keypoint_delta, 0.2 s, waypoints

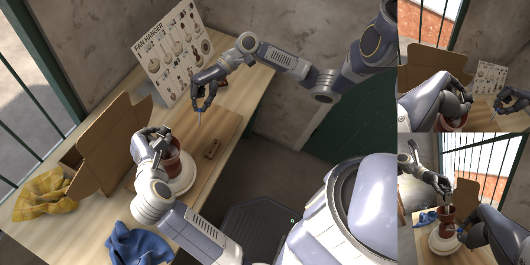R 22 644 502, -16 78 -60, -95 -29 -12, 2, tips 15 34 124, 16 58 125, 7 45 63, -10 43 56, -22 41 51. L -80 598 376, 43 50 75, 87 -3 -49, 10, tips 14 -29 124, 16 -65 125, 7 -44 66, -10 -42 59, -22 -41 53. Base. Camera 910, 3 84 54, 100 -3 0

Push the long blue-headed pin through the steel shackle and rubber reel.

R493488507490479479498485486t501513496i502487495m500500500r500500500l501500500 L500500500491500505509500495t500495499i500506499m500500500r500500500l500500500 B500500500
